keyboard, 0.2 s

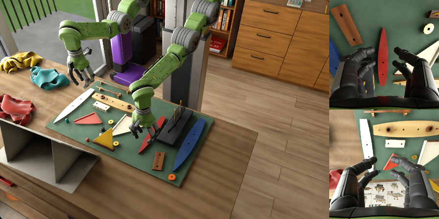R -371 756 975, 0 100 1, 89 0 -45, 30, tips 18 -23 147, 18 23 146, -18 23 146, -18 -22 147. L -78 867 746, 0 100 0, -90 0 44, 43, tips 18 29 147, 18 -29 146, -18 -29 146, -18 29 147. Base. Camera 935, 1 69 72, 100 -1 0

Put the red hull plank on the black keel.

L> d2 f13 s2
